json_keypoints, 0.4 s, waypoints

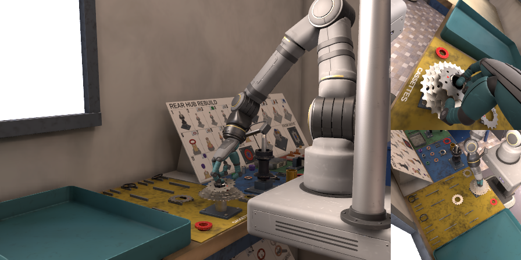R 312 56 877, -16 -3 -99, 27 96 -7, 16, tips 14 20 91, 14 60 91, 5 37 60. Camera -255 859 1147, 64 -76 -13, -77 -64 -1
{"arm": {"points": [332.0, 59.6, 995.8, 307.4, 38.9, 878.8, 317.2, 73.3, 876.1], "thumb": [13.8, 19.8, 90.8], "index": [14.0, 59.7, 91.2], "middle": [5.5, 36.9, 60.3]}}

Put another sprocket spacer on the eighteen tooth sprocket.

{"arm": {"points": [330.7, 57.4, 1001.5, 307.3, 37.8, 884.2, 316.9, 71.6, 881.9], "thumb": [13.9, 19.9, 90.8], "index": [14.0, 58.7, 92.2], "middle": [5.5, 37.0, 61.9]}}
